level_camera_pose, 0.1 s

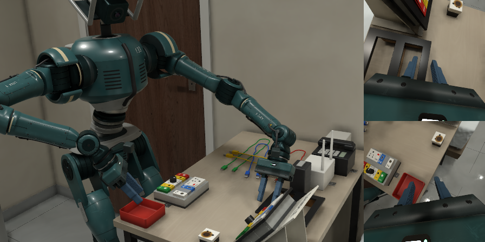R -159 565 1048, 57 82 5, 7 1 -100, 50. L 226 644 1118, -35 79 -50, -82 0 58, 35. Base. Camera 691, -2 32 95, 100 6 0
R460641512557582505507501400050 L557661530465579450418500558035 B500500500

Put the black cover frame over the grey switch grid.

L557661530465579450418500557035
